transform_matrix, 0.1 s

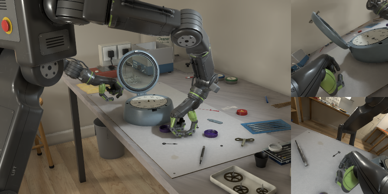R 339 -373 0, -19 -18 -97, -80 60 4, 0, tips 17 36 107, 18 58 108, 7 44 74, -10 40 66, -22 39 60. L 449 45 25, 16 -34 -93, -83 47 -31, 3, tips 17 -34 107, 18 -60 107, 6 -43 74, -10 -40 66, -21 -39 59. Base. Camera -638 -989 554, 74 59 -33, 61 -79 -4
right matrix: -0.573 -0.798 -0.187 0.339 -0.779 0.602 -0.178 -0.373 0.255 0.044 -0.966 0.000; gripper: 0.000; thumb: 0.017 0.036 0.107; index: 0.018 0.058 0.108; middle: 0.007 0.044 0.074; ring: -0.010 0.040 0.066; little: -0.022 0.039 0.060
left matrix: -0.541 -0.827 0.156 0.449 -0.815 0.470 -0.339 0.045 0.207 -0.310 -0.928 0.025; gripper: 0.003; thumb: 0.017 -0.034 0.107; index: 0.018 -0.060 0.107; middle: 0.006 -0.043 0.074; ring: -0.010 -0.040 0.066; little: -0.021 -0.039 0.059
base: 0.000 0.000 0.000

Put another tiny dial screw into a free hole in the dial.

right matrix: -0.573 -0.798 -0.187 0.339 -0.779 0.602 -0.178 -0.373 0.255 0.044 -0.966 -0.002; thumb: 0.017 0.036 0.106; index: 0.018 0.057 0.108; little: -0.021 0.039 0.060
left matrix: -0.541 -0.827 0.156 0.449 -0.815 0.470 -0.338 0.045 0.206 -0.310 -0.928 0.026; middle: 0.006 -0.043 0.073
